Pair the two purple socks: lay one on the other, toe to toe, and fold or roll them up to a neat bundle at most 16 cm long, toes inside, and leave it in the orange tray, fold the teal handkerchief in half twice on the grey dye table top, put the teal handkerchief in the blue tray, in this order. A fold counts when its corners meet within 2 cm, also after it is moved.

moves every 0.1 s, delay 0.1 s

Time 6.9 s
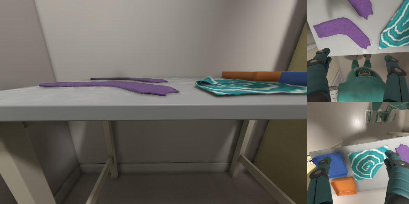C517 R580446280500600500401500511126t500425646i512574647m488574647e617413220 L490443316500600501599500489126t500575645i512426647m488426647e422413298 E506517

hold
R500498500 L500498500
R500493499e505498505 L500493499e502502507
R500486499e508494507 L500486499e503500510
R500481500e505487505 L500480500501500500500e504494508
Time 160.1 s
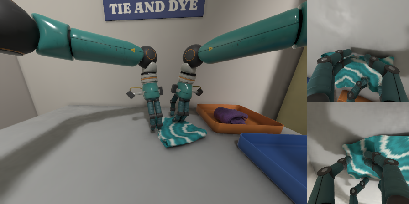C517 R523548347482598511520515403030t500476646i512523647m488523647e584476287 L503547332512598482485520597030t500524645i512477647m488477647e433482302 E506517

hold
R500500500
hold
Lt500501501
R500501500
hold
R500502500
Ri500501500
hold
Rt500500499
R500501501
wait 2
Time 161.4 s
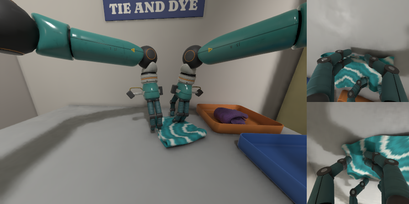C517 R523548347482598511520515403030t500476645i512522646m488523647e584477287 L503547332512598482485520597030t500524645i512477647m488477647e432482302 E506517

R502501501501500500500i500502501
R505501501
R507502500 Lt500502501
R508502500
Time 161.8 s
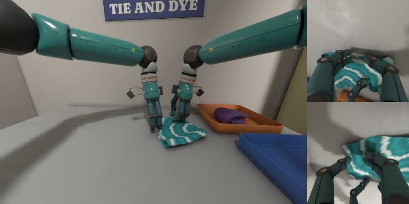C517 R524548347482598512520516403030t500476645i512522646m488523647e585476286 L503547332512598482485520597030t500524645i512477647m488477647e433482302 E506517

R509502501
R509503501i500503501
R508503501
R507503500
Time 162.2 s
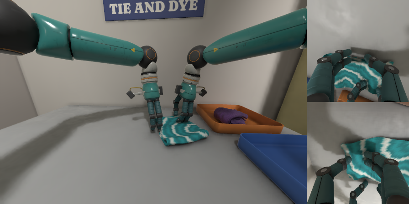C517 R527548347482598512521516403029t500476645i512522646m488523647e587476286 L503547332512598482485520597030t500524646i512477647m488477647e433482302 E506517

R505503500i500504501
hold
hold
Ri500505502 L501499500t500502500
L503497501499500500500
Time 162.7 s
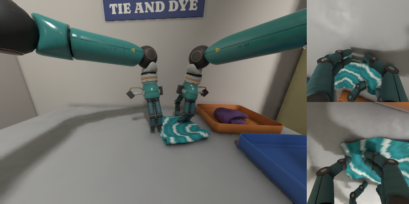C517 R529548347482598512521516403029t500476645i512522646m488523647e588476285 L503547332512598482485520597030t500524646i512477647m488477647e433482302 E506517

L507494503t500501500
Ri500505502 L509493504499500500500t500499500
Ri500506502 L510498504
L508504503
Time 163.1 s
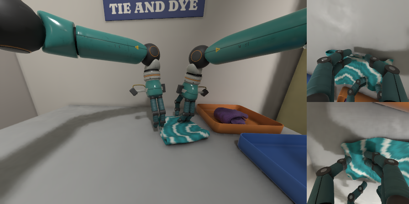C517 R529548347482598512521516403029t500476645i512522646m488523647e588476285 L506544333512597481484521596031t500525646i512477647m488477647e436481303 E506517

L505507502
L502506501
Ri500506502
hold
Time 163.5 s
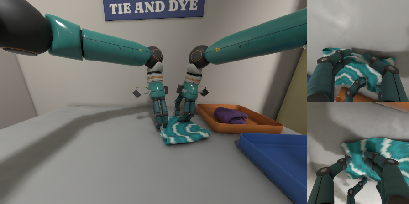C517 R529548347482598512521516403030t500476645i512522646m488523647e588476285 L508546333512597481484521596030t500524646i512477647m488477647e439482303 E506517

hold
Ri500506502
L500503500
Ri500507502
L500504499
hold
Lt500501500
hold
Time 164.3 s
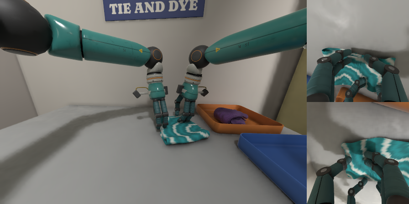C517 R529548347482598512521516403030t500476645i512522647m488523647e588476285 L508547333512597481484521597029t500523645i512477647m488477647e439482303 E506517

hold
Ri500507502 Lt500502501
L500504500
hold
L500504499t500503501
hold
Ri500508502 Lt500504502
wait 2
R501503500 Lt500504502
hold
L498505500t500505502
L496505500
L494505500
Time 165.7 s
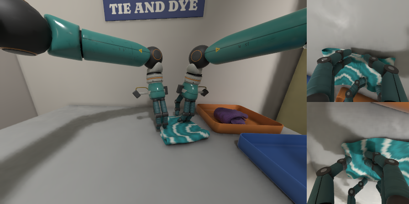C517 R529548348482598512521516403030t500476645i512523647m488523647e588476285 L508547333512597481485520597029t500523645i512477647m488477647e438482303 E506517

R501503500 L492505500
L491505501t500506501
L491505501
L492505501
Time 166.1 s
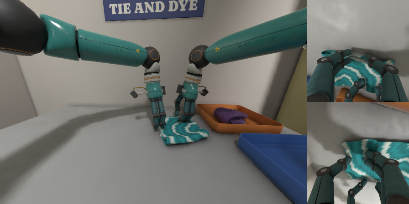C517 R529548347482598512521516403030t500476645i512524647m488523647e588476285 L505547334512597481485521597029t500523645i512477647m488477647e436482303 E506517

Ri500506502 L493504501
Lt500507502
R501503500i500505501
hold
